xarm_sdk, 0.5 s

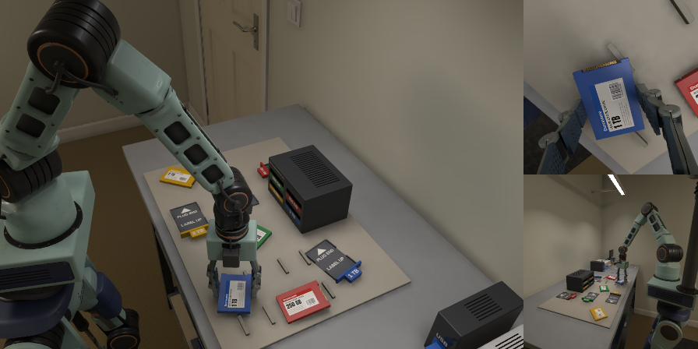R 404 -120 42, 0 0 -100, 98 -21 0, 69. Base. Camera 341 -728 846, 15 77 -62, 98 -19 1
arm.set_servo_cartesian([403.7, -120.2, 41.8, 179.9, -0.2, 78.1])
arm.set_gripper_position(422)
base.move(0.0, 0.0, 0.0)

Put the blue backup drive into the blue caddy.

arm.set_servo_cartesian([479.6, -98.6, 64.4, 181.4, 0.1, 91.0])
arm.set_gripper_position(367)
